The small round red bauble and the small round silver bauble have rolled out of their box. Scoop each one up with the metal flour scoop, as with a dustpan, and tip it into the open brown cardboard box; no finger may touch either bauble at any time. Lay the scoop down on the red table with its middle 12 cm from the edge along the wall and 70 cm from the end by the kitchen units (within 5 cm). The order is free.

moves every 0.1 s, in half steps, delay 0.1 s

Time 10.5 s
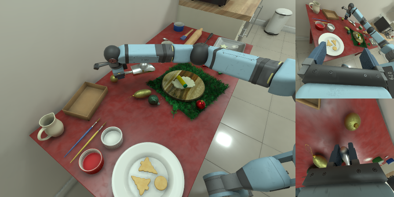C550 R463645410503595530468472591022e561606404 L521581226466527590582462542094e590625122

R486500453500464500500
R486500453500462500500
R486500453500462500500
R486500453500464500500
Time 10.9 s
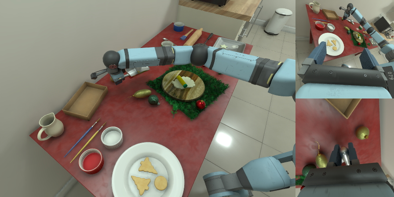C550 R459646399494595530444472578022e561607404 L521581226466527590582462542094e590625122

R486500453499464499500
R484500452499462499500
R486500453500462500500
R487500452500464500500
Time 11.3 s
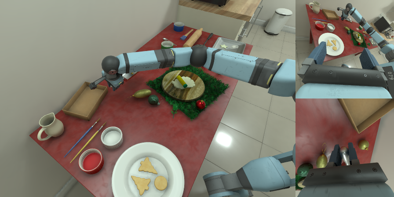C550 R456646389486596526424473559022e559607402 L521581226466527590582462542094e590625122

R487500452500464500500
R484500452500462500500
R484500452500462500500
R487500452500464500500
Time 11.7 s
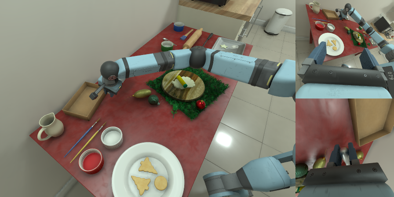C550 R453646378479596521410473535022e558608400 L521581226466527590582462542094e590625122

R487500452500464500500
R487500452500464500500
R487500452500462500500
R487498452500462500500
